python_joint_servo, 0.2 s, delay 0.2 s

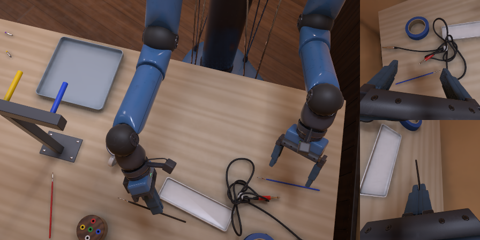R joints 15 22 82 30 -71 70, 689 -273 134, 63 32 -71, 76 -6 64, 3. L joints -13 10 107 1 -79 150, 599 89 154, 59 -16 -79, -59 -76 -28, 94. Torso joints 711. Base. Camera 765 -217 1004, -35 1 -94, 1 100 0
right.servo_j([0.269, 0.383, 1.433, 0.527, -1.234, 1.214])
right.gripper.move(0.003)
left.servo_j([-0.228, 0.169, 1.862, 0.026, -1.376, 2.624])
left.gripper.move(0.094)
torso.move(0.711)
base.move(0.000, 0.000, 0.000)

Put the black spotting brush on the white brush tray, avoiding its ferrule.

right.servo_j([0.226, 0.410, 1.348, 0.664, -1.365, 1.577])
right.gripper.move(0.000)
